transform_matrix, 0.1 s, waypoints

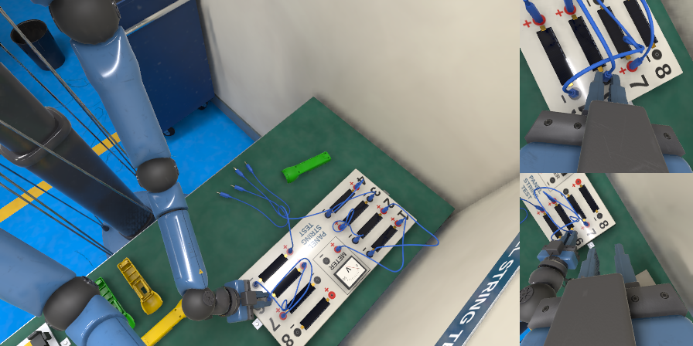R 681 -107 271, 29 41 -87, 82 -58 0, 27. L 618 30 62, 50 45 -74, 68 -73 1, 12. Base. Camera 655 -33 1011, -26 35 -90, 82 58 -1
right matrix: 0.499 0.818 0.286 0.681 0.707 -0.575 0.412 -0.107 0.501 -0.003 -0.865 0.271; gripper: 0.027
left matrix: 0.532 0.684 0.500 0.618 0.511 -0.730 0.454 0.030 0.675 0.014 -0.738 0.062; gripper: 0.012
base: 0.000 0.000 0.000

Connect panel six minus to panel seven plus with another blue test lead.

right matrix: 0.498 0.820 0.282 0.682 0.707 -0.573 0.415 -0.107 0.502 -0.008 -0.865 0.270
left matrix: 0.536 0.683 0.496 0.618 0.513 -0.731 0.451 0.030 0.670 0.013 -0.742 0.059; gripper: 0.000
base: 0.000 0.001 0.000
